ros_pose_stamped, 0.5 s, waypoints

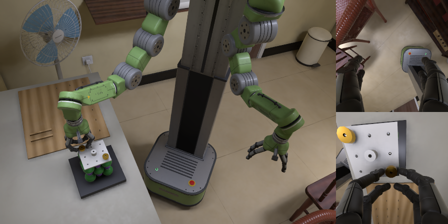R 582 -327 977, 0 0 -100, 71 -70 0, 29, tips 18 -23 147, 18 22 146, -18 11 143, -18 -11 143. L 334 411 987, 0 0 -100, 0 -100 0, 126, tips 18 74 147, 18 -74 147, -18 -74 147, -18 74 147. Base. Camera 1144 196 1993, -65 -19 -74, -37 93 8
right_pose: {position: {x: 0.5819, y: -0.3267, z: 0.9769}, orientation: {x: -0.922, y: -0.387, z: -0.001, w: 0.002}}
right_gripper: {position: 0.0290}
right_thumb: {thumb_x: 0.0183, thumb_y: -0.0229, thumb_z: 0.1466}
right_index: {index_x: 0.0184, index_y: 0.0221, index_z: 0.1464}
right_middle: {middle_x: -0.0184, middle_y: 0.0109, middle_z: 0.1425}
right_ring: {ring_x: -0.0184, ring_y: -0.0110, ring_z: 0.1430}
left_pose: {position: {x: 0.3339, y: 0.4108, z: 0.9871}, orientation: {x: -1.000, y: 0.000, z: 0.001, w: 0.001}}
left_gripper: {position: 0.1261}
left_thumb: {thumb_x: 0.0184, thumb_y: 0.0740, thumb_z: 0.1466}
left_index: {index_x: 0.0184, index_y: -0.0741, index_z: 0.1465}
left_middle: {middle_x: -0.0184, middle_y: -0.0741, middle_z: 0.1465}
left_ring: {ring_x: -0.0184, ring_y: 0.0741, ring_z: 0.1465}
base: {forward: 0.0000, left: 0.0000, turn_left: 0.000}

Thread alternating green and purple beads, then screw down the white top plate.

right_pose: {position: {x: 0.5823, y: -0.3262, z: 0.9776}, orientation: {x: -0.920, y: -0.392, z: 0.000, w: 0.002}}
right_gripper: {position: 0.0287}
right_thumb: {thumb_x: 0.0183, thumb_y: -0.0231, thumb_z: 0.1466}
right_index: {index_x: 0.0184, index_y: 0.0226, index_z: 0.1464}
right_middle: {middle_x: -0.0184, middle_y: 0.0214, middle_z: 0.1461}
right_ring: {ring_x: -0.0184, ring_y: -0.0214, ring_z: 0.1459}
left_pose: {position: {x: 0.3338, y: 0.4113, z: 0.9869}, orientation: {x: -1.000, y: 0.000, z: 0.000, w: 0.001}}
base: {forward: 0.0000, left: 0.0002, turn_left: 0.000}
